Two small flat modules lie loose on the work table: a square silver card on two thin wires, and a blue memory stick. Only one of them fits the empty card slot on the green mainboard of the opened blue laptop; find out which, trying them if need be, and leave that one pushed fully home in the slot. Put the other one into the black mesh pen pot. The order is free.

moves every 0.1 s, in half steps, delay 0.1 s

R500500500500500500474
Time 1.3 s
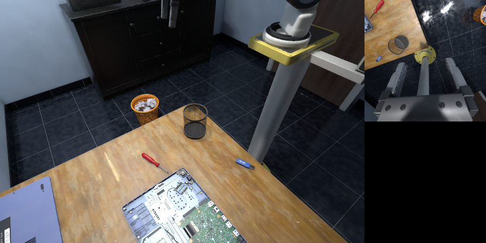C546 R489555406484598493465501594068

R501512482491496499500
R503532454477492501500
R504550429468488502500
R504558419467488503500
R502562415467488505500
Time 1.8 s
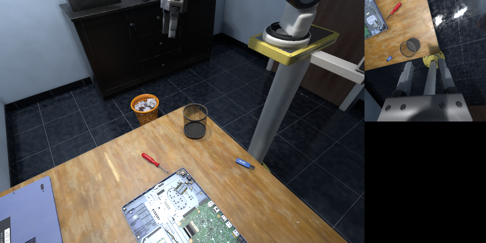C546 R489562395484596476459516590042

R504562412473488507500
R505562410478488509500
R505562410485488510500
R504562412491488510500
R504562412496486512500
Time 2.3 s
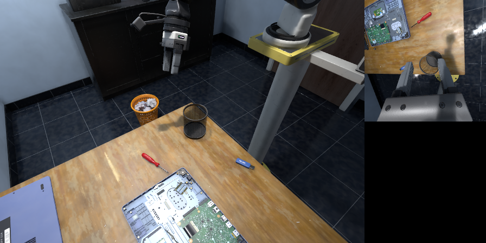C546 R490579372482588456449530581042

R505562412501486513500
R505562412505486513500
R504560414508484514500
R504560414510484515500
R504560414514484514500
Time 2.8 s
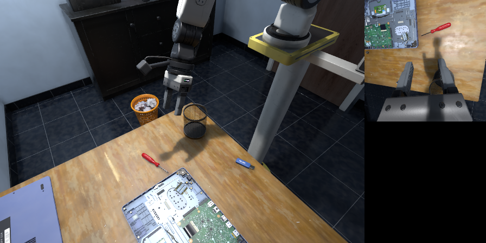C546 R491595349478587457435520574042

R504560414515484511500
R504560414515486511500
R504562414513486510500
R504562414511488506500
R504560414510490504500
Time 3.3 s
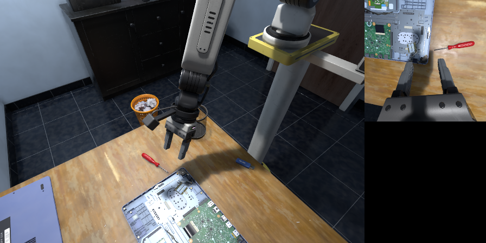C546 R492611327475590465425504566042

R504544436508492503500
R501520470
hold
hold
hold
hold
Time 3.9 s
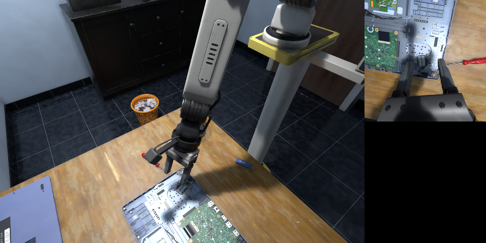C546 R492619316474591468422500562042

R501512497501500497497
R504524494503502497496
R504532490505502496497
R504534490505502496500
R504534490503502497497
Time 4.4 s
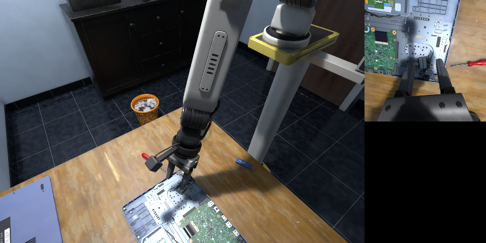C546 R493624314476592470423500563036

R504534490503502497500
R503528492504500499497
R500524496
R499520498502500499497
R500516500
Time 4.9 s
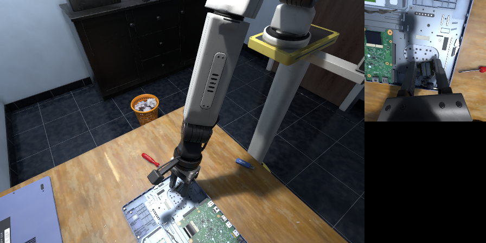C546 R494632313477594473423500564027

R502512499499500498497
R500508500
R500504500500500500497
hold
R500500500502500499497
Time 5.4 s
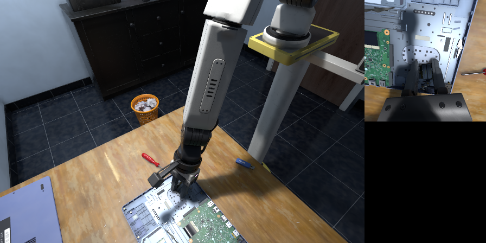C546 R494634313478594473423500564021

hold
hold
hold
R500492500500500500500
R502486499
R513484495499506498500
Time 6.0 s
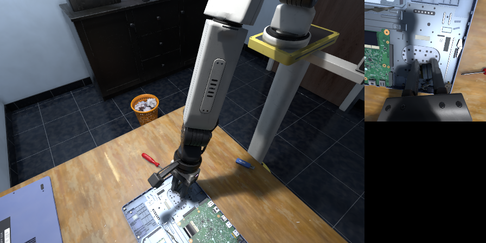C546 R494633313477594474423500564020

R525490488503514497500
R533496485503518497500
R533498485504518499500
R528500489503516501500
R520500492501512502500
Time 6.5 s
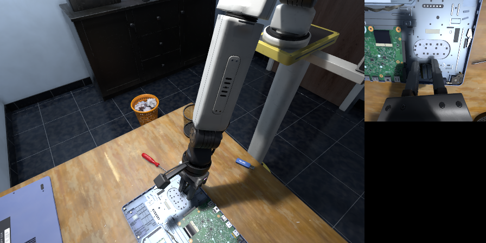C546 R500631310477595478431500572020

R515500494499508503500
R513500495499506503500
R511502496497504503500
R509502496497504503500
R507500497497504503500
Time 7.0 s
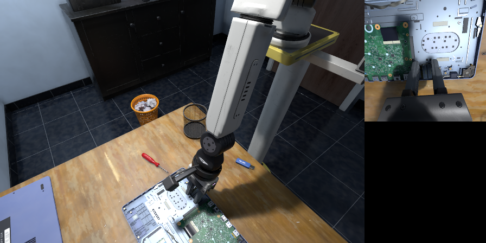C546 R504631308474594480436499577020

R507500497497504503500
R507502497496504501500
R507504497496504500500
R504506499
R502510499
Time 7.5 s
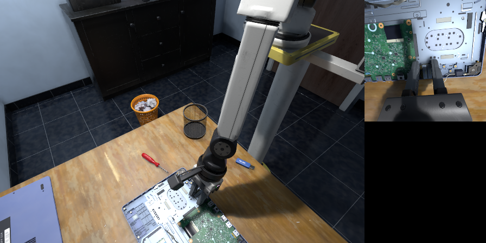C546 R506631307471593478439500579020

R500510500
hold
hold
R499500498500500500490
R499500498500500500490
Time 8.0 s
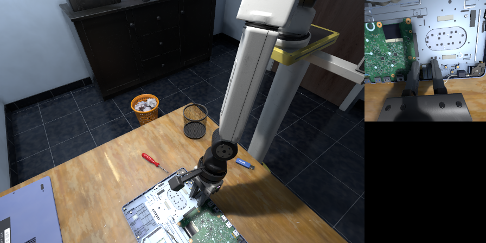C546 R506633307471593478439500579020

R499500498500500500490
R500500500500500500510
R500500500500500500505
hold
hold
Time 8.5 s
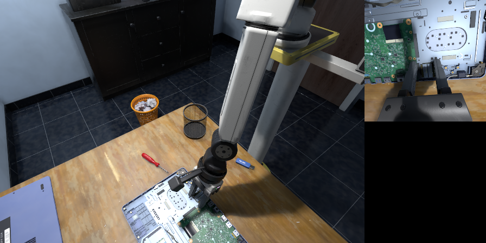C546 R506633307471593478439500579024

hold
R500492500499502503500
R501486502497508503500
R501488504493520503500
R501492504489530504500
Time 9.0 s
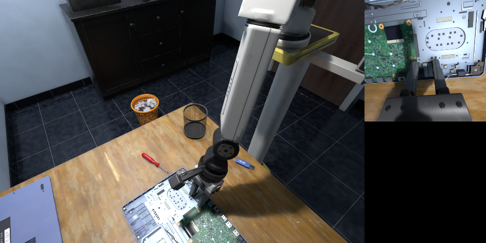C546 R506632307469592477441500581024

R501494504486532503500
R500496506484530502500
R500498504488520503500
hold
R500500500500502500500
